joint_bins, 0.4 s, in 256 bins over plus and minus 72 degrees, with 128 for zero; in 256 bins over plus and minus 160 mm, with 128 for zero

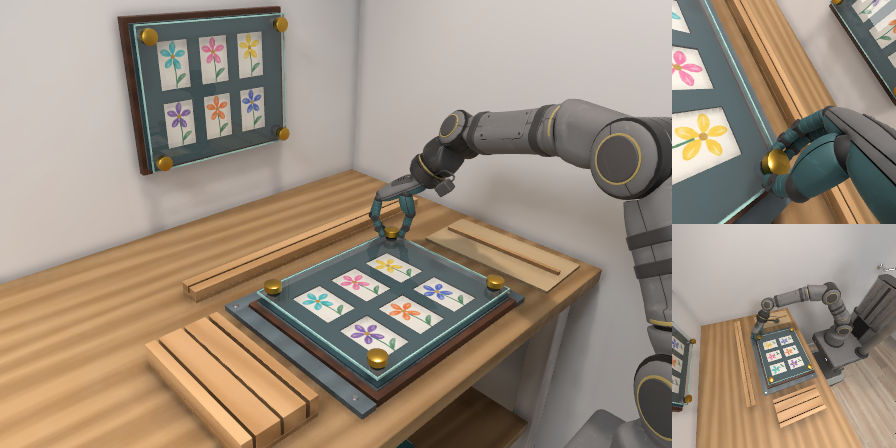R joints 28 29 12 80 26 48 -59, 580 -100 49, -2 -1 -100, 90 44 -2, 19, tips 11 23 104, 20 55 105, 5 54 104. Torso joints 420. Base. Camera 12 585 511, 64 -62 -45, -68 -73 2

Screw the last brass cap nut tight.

76 123 83 138 78 116 242 12 128 128 128 128 127 127 128 128 127 128 128 128 128
